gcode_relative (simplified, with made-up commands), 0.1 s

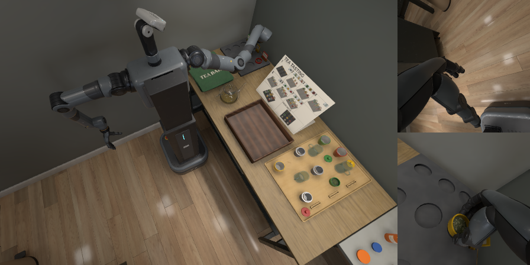R 257 -795 900, -3 -2 -100, 99 -12 -3, 44, tips 16 12 123, 26 74 125, 6 73 125, -14 43 56. L 96 473 683, -15 -50 -85, 44 -80 40, 96, tips 17 13 122, 29 -106 123, 6 -107 125, -18 -107 121. Base. Camera -696 79 2000, 39 -15 -91, -43 -90 -4

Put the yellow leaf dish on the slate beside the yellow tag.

T1 G91 G1 X0.1 Y-2.3 Z-4.5 A0.2 B-0.5 C0.0 S29.6
